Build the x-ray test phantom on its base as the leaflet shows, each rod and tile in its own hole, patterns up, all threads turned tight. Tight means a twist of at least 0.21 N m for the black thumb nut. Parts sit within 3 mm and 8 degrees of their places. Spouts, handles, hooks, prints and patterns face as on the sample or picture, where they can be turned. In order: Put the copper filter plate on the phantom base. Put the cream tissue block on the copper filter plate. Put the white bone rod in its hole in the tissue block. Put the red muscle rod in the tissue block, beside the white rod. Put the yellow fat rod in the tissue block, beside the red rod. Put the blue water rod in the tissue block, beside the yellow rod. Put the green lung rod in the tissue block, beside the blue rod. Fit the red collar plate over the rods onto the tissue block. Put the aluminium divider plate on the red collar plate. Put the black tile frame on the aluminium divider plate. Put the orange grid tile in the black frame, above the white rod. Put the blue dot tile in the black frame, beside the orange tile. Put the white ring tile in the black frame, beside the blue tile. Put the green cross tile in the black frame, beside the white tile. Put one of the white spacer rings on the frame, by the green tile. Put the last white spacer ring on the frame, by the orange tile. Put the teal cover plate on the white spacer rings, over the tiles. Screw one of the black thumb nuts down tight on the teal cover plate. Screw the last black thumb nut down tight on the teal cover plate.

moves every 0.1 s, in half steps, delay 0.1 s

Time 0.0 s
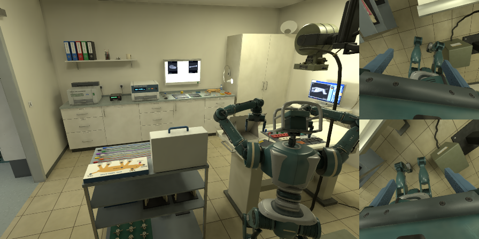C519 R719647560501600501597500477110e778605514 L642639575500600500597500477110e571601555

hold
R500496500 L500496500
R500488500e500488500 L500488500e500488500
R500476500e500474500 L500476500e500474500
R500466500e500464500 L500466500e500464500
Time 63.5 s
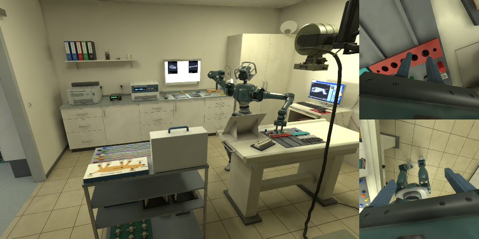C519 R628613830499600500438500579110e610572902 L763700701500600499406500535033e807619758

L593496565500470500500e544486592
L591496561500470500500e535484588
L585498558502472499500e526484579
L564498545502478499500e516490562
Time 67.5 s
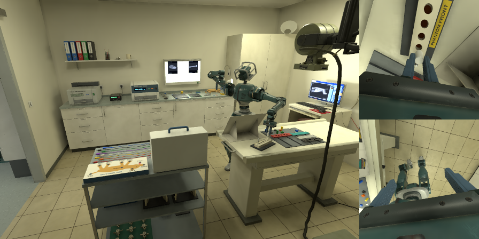C519 R628613830499600500438500579110e610572902 L717692669500600500443500582018e766624724

L501526502
L501508502
hold
L500500500500502500500
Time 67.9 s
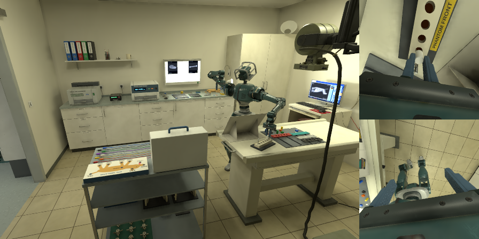C519 R628613830499600500438500579110e610572902 L717695669500600500443500582018e766625724

L500500500
L500500500500500500500
hold
L500504500
L500508500
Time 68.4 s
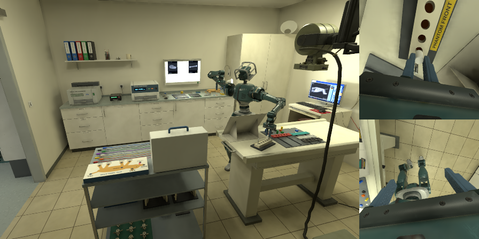C519 R628613830499600500438500579110e610572902 L717696669500600500444500583018e766625724

L500510500
L500510500
L500510500
L499510498
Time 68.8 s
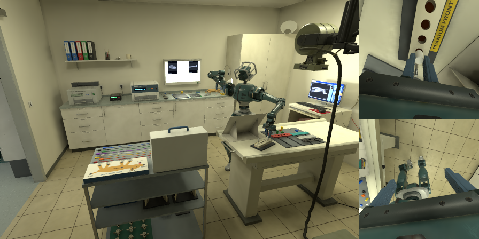C519 R628613830499600500438500579110e610572902 L717698669500600500444500583018e765625724

L499510498
L500510500
L500512500
L500512500
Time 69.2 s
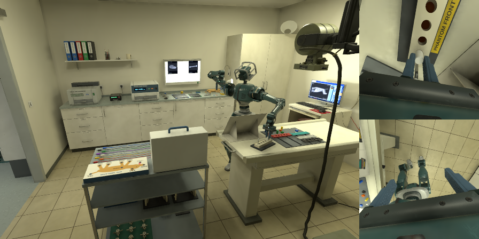C519 R628613830499600500438500579110e610572902 L717700669500600500444500583018e765626724

L500510500
L500510500
L500510500
L500510500
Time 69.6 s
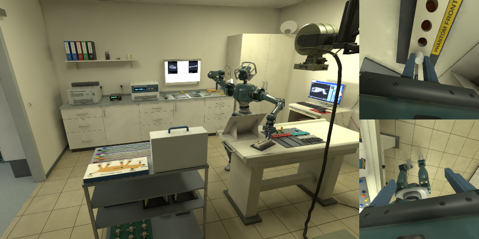C519 R628613830499600500438500579110e610572902 L717703669500600500444500583018e764627724

L500510500
L500510500
L500510500
L500510500
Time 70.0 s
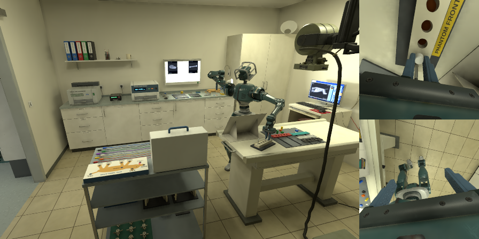C519 R628613830499600500438500579110e610572902 L717705669500600500443500583018e763628724

hold
hold
hold
L500502500500500500511
hold
